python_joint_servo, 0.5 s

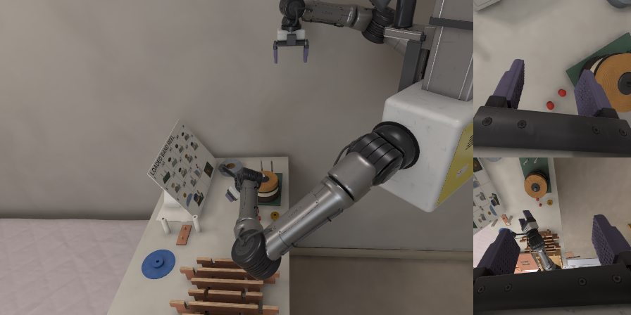R joints 114 7 -85 66 -68 103 -75, 546 29 574, 0 7 -100, -66 -75 -5, 94. L joints 18 59 -36 113 30 -58 -125, 511 359 144, 64 -2 -77, 12 -99 12, 66. Torso joints 454. Base. Camera -307 816 987, 70 -41 -59, -57 -81 -12
right.servo_j([1.992, 0.117, -1.491, 1.160, -1.193, 1.790, -1.308])
right.gripper.move(0.094)
left.servo_j([0.317, 1.021, -0.635, 1.976, 0.528, -1.018, -2.174])
left.gripper.move(0.066)
torso.move(0.454)
base.move(0.000, 0.000, 0.000)

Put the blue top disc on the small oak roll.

right.servo_j([1.993, 0.117, -1.491, 1.159, -1.192, 1.792, -1.309])
left.servo_j([0.282, 1.167, -0.592, 1.781, 0.679, -0.899, -2.195])
